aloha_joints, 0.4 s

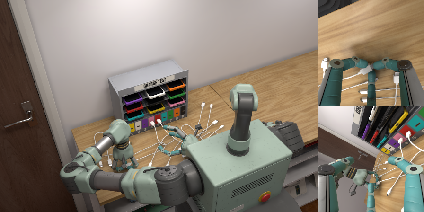R joints 42 28 -92 132 -21 -78 -78, 434 50 138, 82 57 -1, -1 0 -100, 90, tips 0 -52 147, 46 27 147, -46 27 147. L joints 66 48 -79 108 107 -107 15, 459 245 7, -1 0 -100, -21 98 0, 16, tips 0 15 131, 16 -7 132, -14 -6 133. Torso joints 392. Base. Camera -544 495 1253, 69 -30 -66, -42 -91 -3
[1.154, 0.831, -1.378, 1.879, 1.868, -1.869, 0.265, 0.11, 0.000, 0.015, 0.131, 0.016, -0.007, 0.132, -0.014, -0.006, 0.133, 0.741, 0.489, -1.598, 2.307, -0.364, -1.366, -1.369, 0.64, 0.000, -0.052, 0.147, 0.046, 0.027, 0.147, -0.046, 0.027, 0.147, 0.392, 0.000, 0.000, 0.000]

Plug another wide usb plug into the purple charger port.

[1.274, 0.755, -1.381, 1.892, 2.020, -1.987, 0.088, 0.01, 0.000, 0.014, 0.131, 0.008, -0.007, 0.128, -0.006, -0.005, 0.128, 0.741, 0.490, -1.597, 2.307, -0.364, -1.366, -1.369, 0.45, 0.000, -0.044, 0.147, 0.030, 0.018, 0.147, -0.031, 0.018, 0.147, 0.392, 0.000, 0.000, 0.000]
